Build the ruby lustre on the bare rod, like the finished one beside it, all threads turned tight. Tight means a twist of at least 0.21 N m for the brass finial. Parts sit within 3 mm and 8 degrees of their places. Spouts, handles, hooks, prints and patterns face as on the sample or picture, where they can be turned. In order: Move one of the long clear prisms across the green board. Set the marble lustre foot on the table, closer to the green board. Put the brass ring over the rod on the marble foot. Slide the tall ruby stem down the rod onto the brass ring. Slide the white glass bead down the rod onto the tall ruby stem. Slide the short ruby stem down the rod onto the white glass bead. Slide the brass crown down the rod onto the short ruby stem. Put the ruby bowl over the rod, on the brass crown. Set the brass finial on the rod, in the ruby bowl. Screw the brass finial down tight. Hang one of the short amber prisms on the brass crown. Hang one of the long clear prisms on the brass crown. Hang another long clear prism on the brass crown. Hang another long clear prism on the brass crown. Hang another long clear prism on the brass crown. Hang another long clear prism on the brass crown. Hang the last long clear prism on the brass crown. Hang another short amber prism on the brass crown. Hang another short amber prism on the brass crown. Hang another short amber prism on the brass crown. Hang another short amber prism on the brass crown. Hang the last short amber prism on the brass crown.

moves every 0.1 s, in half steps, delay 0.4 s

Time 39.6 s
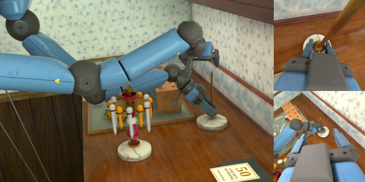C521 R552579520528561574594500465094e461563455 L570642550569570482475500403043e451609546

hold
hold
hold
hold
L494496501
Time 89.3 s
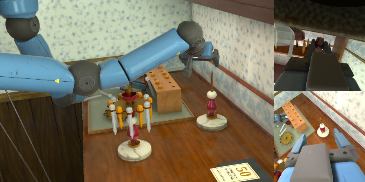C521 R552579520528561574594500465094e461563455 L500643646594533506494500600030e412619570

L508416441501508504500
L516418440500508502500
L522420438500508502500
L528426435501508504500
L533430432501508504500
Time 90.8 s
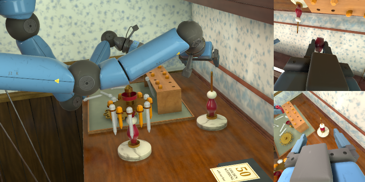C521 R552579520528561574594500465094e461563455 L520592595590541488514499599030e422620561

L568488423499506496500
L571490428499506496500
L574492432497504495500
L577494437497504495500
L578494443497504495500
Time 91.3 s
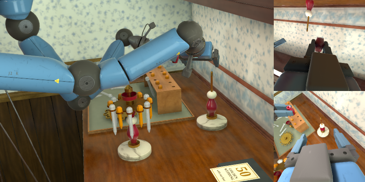C521 R552579520528561574594500465094e461563455 L538588573590539483519498598030e431618555

L576498452497504495500
L564506465499502494500
L548512476499502496500
L528516486
L513518495500500498500
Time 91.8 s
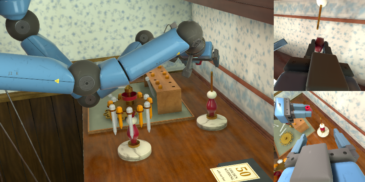C521 R552579520528561574594500465094e461563455 L559586555591535478524500597030e443613550

L504514499
L500508500
L498504500
hold
hold
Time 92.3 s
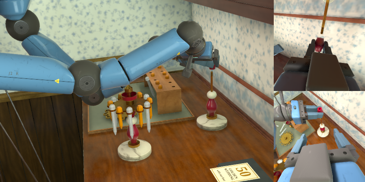C521 R552579520528561574594500465094e461563455 L569590550592533477525500597030e448611548

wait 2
L498500502
L498502502
L496506501
L496508501
L498508500
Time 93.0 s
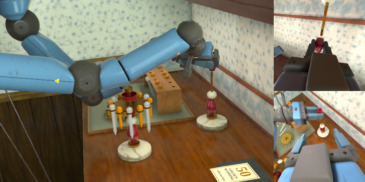C521 R552579520528561574594500465094e461563455 L569591550592532477525500597030e447611548

L500508500
L500508500
L498508498
L498508498
L500508500
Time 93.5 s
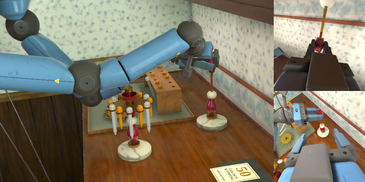C521 R552579520528561574594500465094e461563455 L569593550592532477525500597030e446612548

L500508500
L498508500
L498508500
L500508500
L500508500
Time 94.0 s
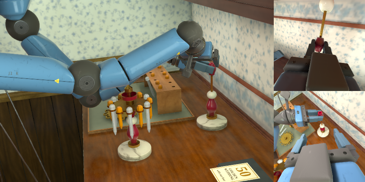C521 R552579520528561574594500465094e461563455 L569596550592532477525500597030e445612547

L500512500
hold
hold
hold
L498508500
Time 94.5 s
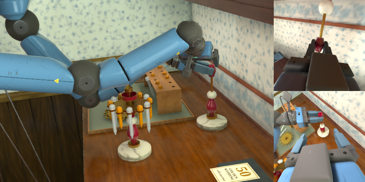C521 R552579520528560574594500465094e461563455 L569597550592531477525500597030e445613547

L496504501
L494500501
L496500499
L497500496
L499500494
L501500496
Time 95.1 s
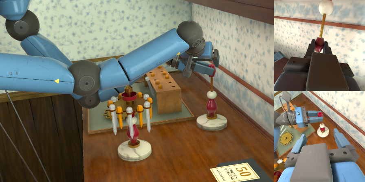C521 R552579520528561574594500465094e461563455 L569597550592532477525500597030e444613547

L504500497
L504500501
L503500504
L499500506
L497500505
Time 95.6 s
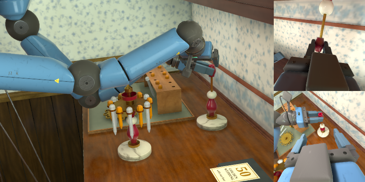C521 R552579521528561574594500465094e461563455 L569597550592532477525500597030e445613547

L496500503
L498500498
L499500496
L499500496
L500500498
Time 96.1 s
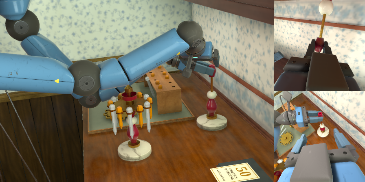C521 R552579520528561574594500465094e461563455 L569597550592532476525500597030e445613547

L500504500
L498506502
L498504502
hold
hold
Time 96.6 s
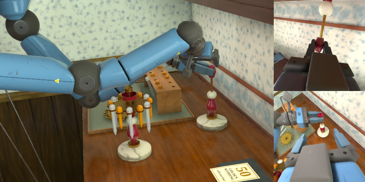C521 R552579520528561574594500465094e461563455 L569598550592532477525500597030e445613547

L500506500
L500516500
L498530500
L498540500
L498546500
L498544500
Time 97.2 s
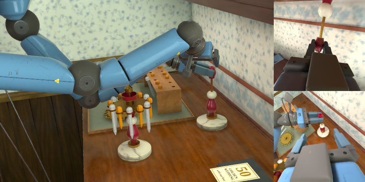C521 R552579520528561574594500465094e461563455 L569599550592532477525500597030e444613547

L500532500
L498520500
L498510498
L500506500500500500514
L500502500
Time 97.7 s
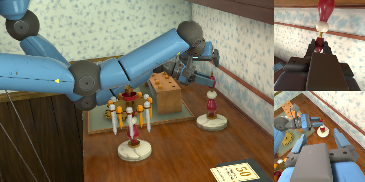C521 R552579520528561574594500465094e461563455 L569610550592532476525500597030e441615546

hold
hold
hold
hold
hold
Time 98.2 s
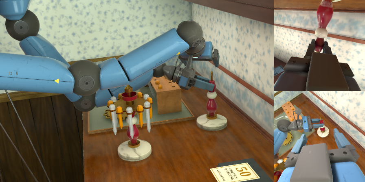C521 R552579520528561574594500465094e461563455 L569613550592532477525500597030e440616546

hold
L494496501
L486494503
L475490505
L463486510
L451486512502502502500
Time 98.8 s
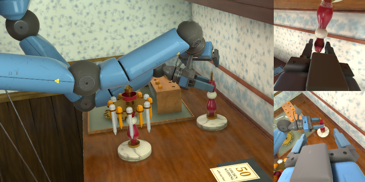C521 R552579520528561574594500465094e461563455 L569614550592532477525500597044e440616546

L446484515505504505497
L444488515512506508500
L442494514517508511500
L444500514521512514500
L446506513526514517500
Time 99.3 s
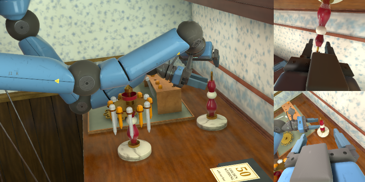C521 R552579520528561574594500465094e461563455 L561611552591533476525499597044e434619546

L447508513528516519500
L449510512528516519500
L452510514528516519500
L451512512528516519500
L451514512528516519500
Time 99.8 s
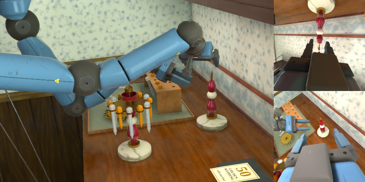C521 R552579520528561574594500465094e461563455 L545610556585547476535486593041e429621547

L453514512528514519500
L454514513528514519500
L453514512528516519500
L453514512528516517500
L454514513530514516500
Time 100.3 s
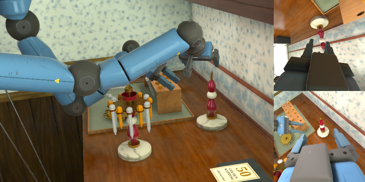C521 R552579520528561574594500465094e461563455 L531613560571567480552470580041e429621548

L454514513531514514500
L454512513531514512500
L456512513531514510500
L456512515532512508500
L456514515534512507500
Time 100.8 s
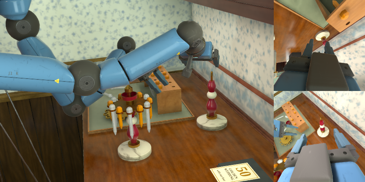C521 R552579520528561574594500465094e461563455 L518617564557582492568459561041e428621547

L456514515534512507500
L458514513533510510500
L458512513533510512500
L456514513532510516500
L456516513530508518500
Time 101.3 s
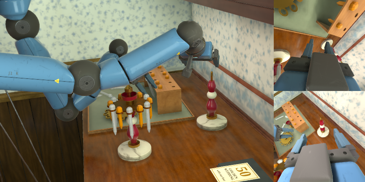C521 R552579520528561574594500465094e461563455 L505621568549586512578450538041e420624543

L456514513529508521500
L455514511527510523500
L457516511525510523500
L457516511524510526500
L457516509522510526500
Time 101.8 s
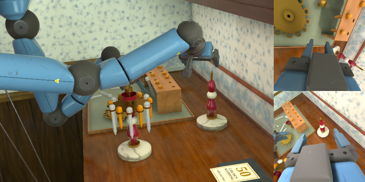C521 R552579520528561574594500465094e461563455 L493625571541585534587453514041e409626539

L456518507522510526500
L456518507522510526500
L458518506522510526500
L462518506518510521500
L472514504513508516500
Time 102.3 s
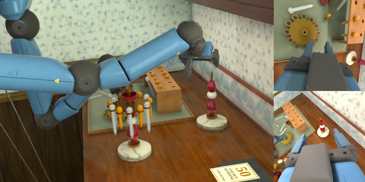C521 R552579520528561574594500465094e461563455 L481630574525582551596473495041e401627536

L480510504511504512500
L488506502506502507500
L494502501503502504500
hold
hold
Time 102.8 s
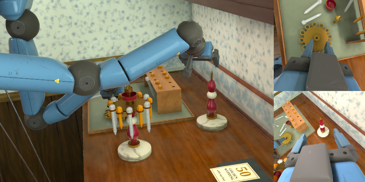C521 R552579520528561574594500465094e461563455 L471634576514576564599496483041e392627536

hold
hold
L501506504
L502512510
L504522520
L505530525
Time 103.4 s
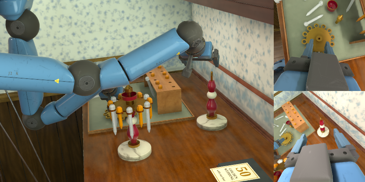C521 R552579520528561574594500465094e461563455 L469635576512574566598500482041e390627536

L504532528
L504530528
L504524522
L503518516
L502510510
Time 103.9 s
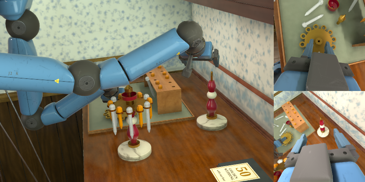C521 R552579520528561574594500465094e461563455 L470641581512574566598500482041e390627535

L501504504
hold
L500500500
L500500500500500498469
hold
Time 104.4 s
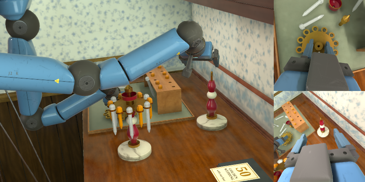C521 R552579520528561574594500465094e461563455 L471646586512574566598500482041e389627535

L498498500500500500500
hold
L500500500
hold
hold
hold
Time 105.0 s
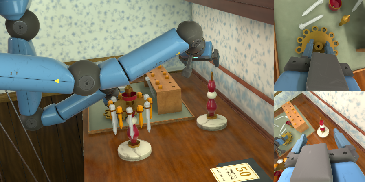C521 R552579520528561574594500465094e461563455 L471646586512574566598500482040e389627535

hold
L500492500
L502484500
L505468497500504500500
L510454490500508500500
L521440483502516500500
L531432480502522500500
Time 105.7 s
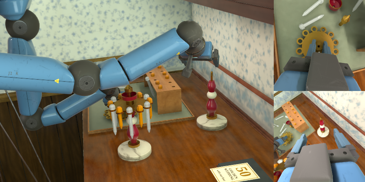C521 R552579520528561574594500465094e461563455 L471646586512575566598500482026e389627535

L542434475500528500500
L553438471500534498500
L559442470502536498500
L563444469502536500500
L565446468500536500500
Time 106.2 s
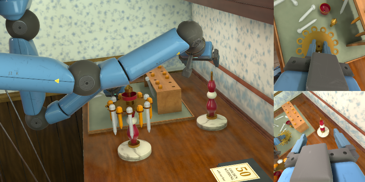C521 R552579520528561574594500465094e461563455 L476634583519575564596500471026e394627536

L569448470500536500500
L572450471500538498500
L574452471500538498500
L574454471502536500500
L576454470502536500500
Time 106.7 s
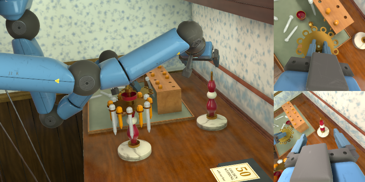C521 R552579520528561574594500465094e461563455 L493619575540575553580500440026e409626537

L576454470500536498500
L576456470500536498500
L576456472500536500500
L578458472500536500500
L580460472500536498500
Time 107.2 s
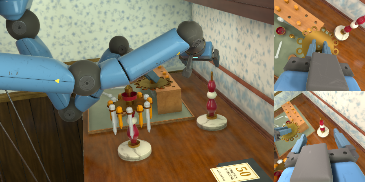C521 R552579520528561574594500465094e461563455 L514606566556575536554500416026e428622539

L582462473500536498500
L587464474500536498500
L587466476500536500500
L585472479500534500500
L582480479500532498500
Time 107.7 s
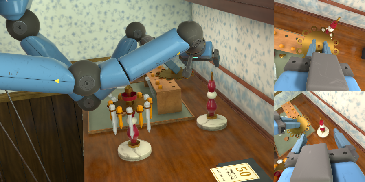C521 R552579520528561574594500465094e461563455 L536596558565575514522500402026e446612543

L568492484500526498500
L551502490500518498500
L531510494500510498500
L514512497500506500500
L502510498
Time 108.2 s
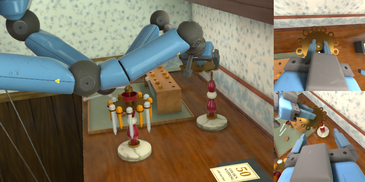C521 R552580520528561574594500465094e461563455 L561589552566575492488500401026e463598547

L498506500
hold
hold
hold
hold
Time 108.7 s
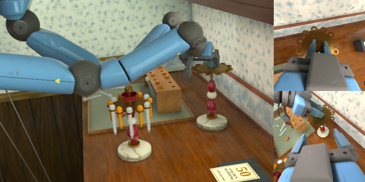C521 R552580520528561574594500465094e461563455 L569592550565575485477500403026e466594548

hold
hold
hold
L496494499
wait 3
L496496499
L496500499
L498504498
L498506500
L498506500
L498506500
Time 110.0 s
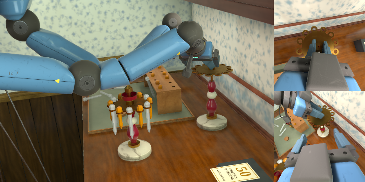C521 R552579520528561574594500465094e461563455 L569593550565575485477500403026e466594548

L496506499
L496506499
L498506498
L498506500
L496504501
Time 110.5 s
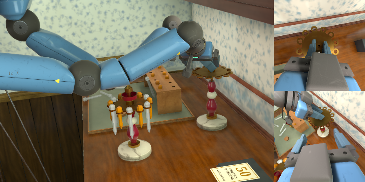C521 R552580520528561574594500465094e461563455 L569595550565575485477500403026e465596548

L496504501
L498504498
L498506498
L498508498
L500496500500500500500
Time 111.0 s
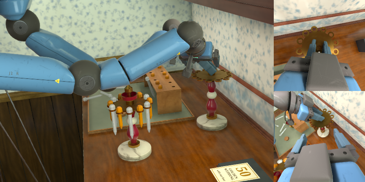C521 R552580520528561574594500465094e461563455 L569598550565575485477500403026e464597547

L498498500
hold
L498494498
hold
hold
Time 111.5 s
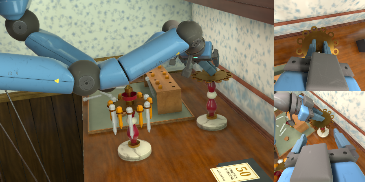C521 R552579520528561574594500465094e461563455 L569599550566574485477500403026e464597547

hold
L496494501
L492496500
hold
L493496495
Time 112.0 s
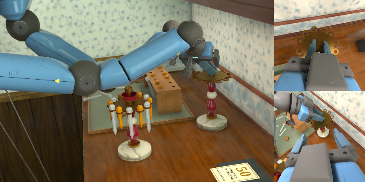C521 R552579520528561574594500465094e461563455 L569599550565574485477500403026e464597547

L497496495
L499496496
L500496498
L500496502
L501496504
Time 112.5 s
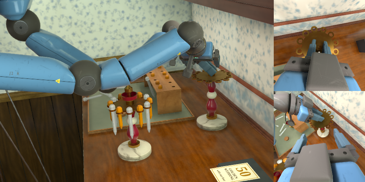C521 R553580520528561574594500465094e461563455 L569599550566574485478501403026e463598547

L497494505500500500500
L495494503
L492496502
L494496499
L497496496
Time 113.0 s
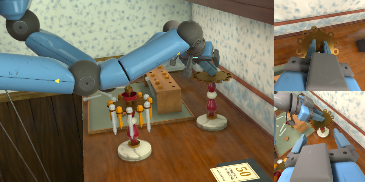C521 R552579520528561574594500465094e461563455 L569599550565574485477500403026e464597547

L499496496
L497496496
L496500499
L496504501
hold
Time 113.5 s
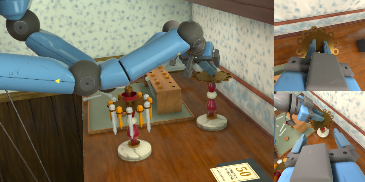C521 R552580520528561574594500465094e461563455 L569600550565574485477500403026e463598547

hold
hold
L496506501
L496508501
L496512501
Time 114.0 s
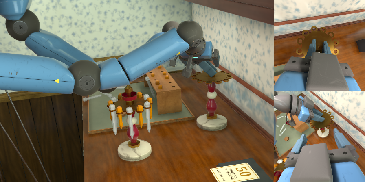C521 R552579520528561574594500465094e461563455 L569600550566574485477501403026e463598547

L498518500
L498512500
L496500499
L496494499
L498498498500500500512
hold
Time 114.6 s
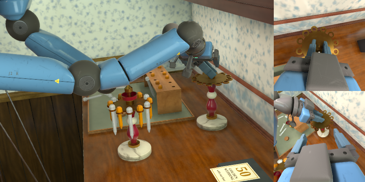C521 R552580520528561574594500465094e461563455 L569603550565574485477500403026e462599547

hold
hold
hold
L498500500
hold
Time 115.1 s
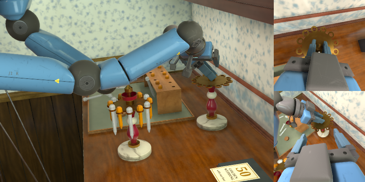C521 R552579520528561574594500465094e461563455 L569604550565575485477500403026e462599547

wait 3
L500500500
L500502500
hold
hold
L500498500
